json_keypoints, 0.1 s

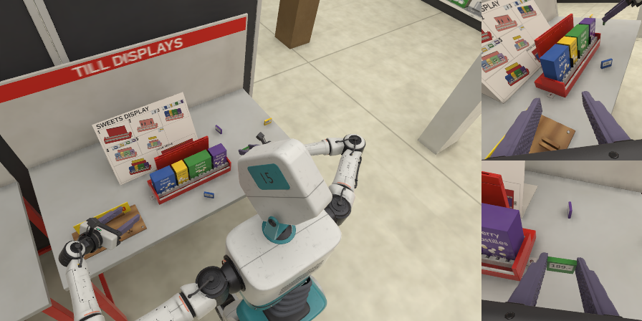R 556 -220 962, 76 4 -64, 6 -100 0, 45. L 470 364 1029, 48 -72 -51, -83 -55 0, 65. Base. Camera -207 366 2108, 50 -36 -79, -54 -84 5
{"right": {"points": [464.6, -225.2, 1039.2, 554.5, -188.0, 961.7, 558.0, -252.9, 962.0]}, "left": {"points": [413.3, 450.3, 1089.9, 435.1, 340.5, 1029.4, 505.8, 387.4, 1029.1]}, "base": [0.0, 0.0, 0.000]}

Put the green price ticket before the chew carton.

{"right": {"points": [449.9, -175.0, 1038.5, 540.5, -145.3, 961.2, 542.7, -196.8, 961.2]}, "left": {"points": [413.2, 450.5, 1090.1, 435.0, 340.6, 1029.8, 505.7, 387.5, 1029.5]}}
